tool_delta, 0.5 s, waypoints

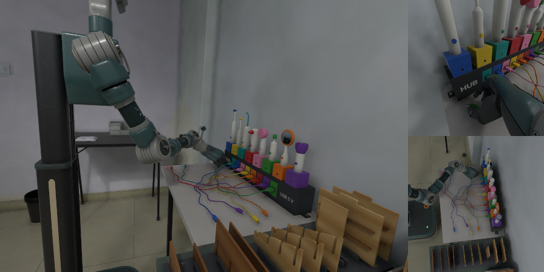R 108 322 1048, 34 76 56, 88 -3 -48, 12, tips 15 27 124, 15 66 126, 6 43 74, -10 40 66, -21 39 59. Base. Camera 355, 1 17 99, 100 -6 0

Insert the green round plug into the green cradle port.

R484499514502501500499t500500500i500500500m500500500r500500499l501500500 B500500500
